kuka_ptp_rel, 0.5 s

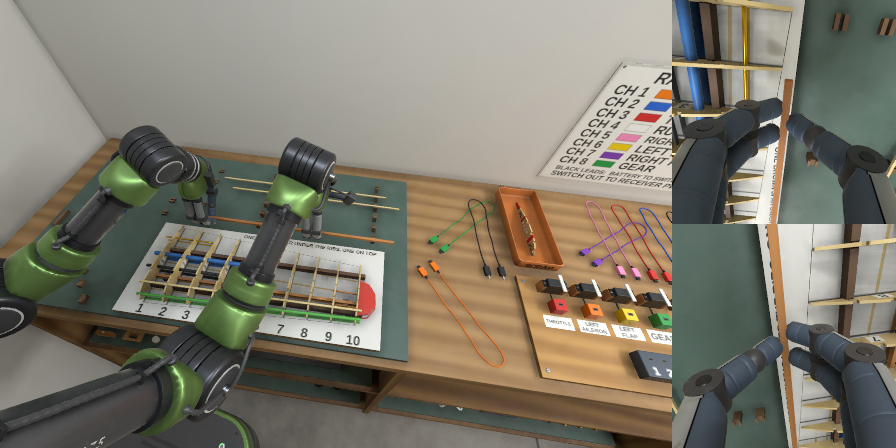R joints 10 23 99 12 -90 163, 613 -295 93, -11 -2 -99, -98 -19 11, 2, tips 0 -9 146, 12 10 147, -12 10 147. L joints -34 25 96 -26 -92 -143, 563 -48 93, -3 0 -100, 98 19 -3, 2, tips 0 10 145, 12 -9 147, -12 -9 146. Torso joints 619. Base. Camera 224 -458 650, 59 17 -79, 33 -94 4

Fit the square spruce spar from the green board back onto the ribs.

R: PTP_REL {A1 -0.06, A2 -13.58, A3 19.03, A4 0.60, A5 -5.24, A6 1.56}
R: GRIP(0.0)
L: PTP_REL {A1 -6.25, A2 -12.03, A3 17.49, A4 -3.77, A5 -7.31, A6 1.58}
L: GRIP(0.0)
